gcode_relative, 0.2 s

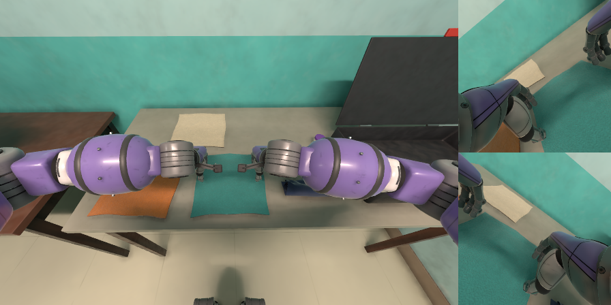R 466 -94 77, 0 0 -100, 100 0 0, 49, tips 15 15 125, 21 79 126, 4 79 125, -13 79 121. L 465 93 77, 1 0 -100, -100 -1 -1, 50, tips 15 -14 125, 21 -79 125, 4 -80 125, -13 -80 122. Base. Head 0 49. Camera 161 0 519, 66 0 -75, 0 -100 0

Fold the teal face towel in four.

T1 G91 G1 X1.6 Y0.0 Z-24.8 A-0.1 B-0.3 C0.3 S49.1
T2 G91 G1 X-0.2 Y-0.7 Z-24.9 A0.0 B0.0 C0.0 S50.2
